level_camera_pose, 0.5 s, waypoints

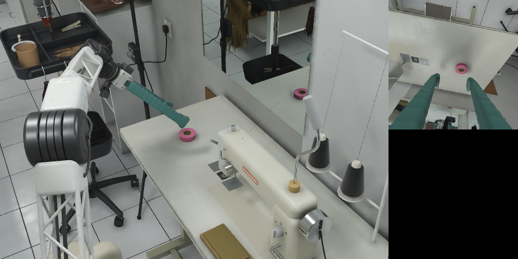R -137 996 1481, 58 76 29, -51 5 86, 104. Camera 1155, -4 59 81, 100 6 0
R466749620558576529449505586104

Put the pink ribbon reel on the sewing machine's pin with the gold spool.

R470770632561571536449500586104
